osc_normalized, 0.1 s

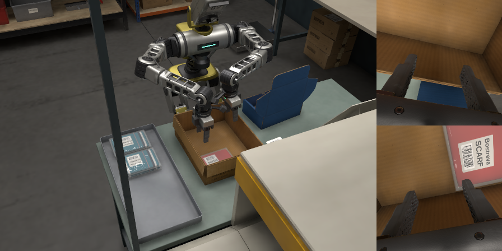R 532 -219 116, -1 0 -100, 100 1 -1, 60. L 480 -52 137, -1 15 -99, -100 -1 1, 60. Base. Camera 1590 -729 1200, -69 29 -66, 39 92 0

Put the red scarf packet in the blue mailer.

[0.121, -0.001, -0.075, 0.000, 0.000, 0.000, -0.10, 0.007, 0.015, -0.138, 0.003, 0.000, -0.006, -0.08, 0.000, 0.000, 0.000]
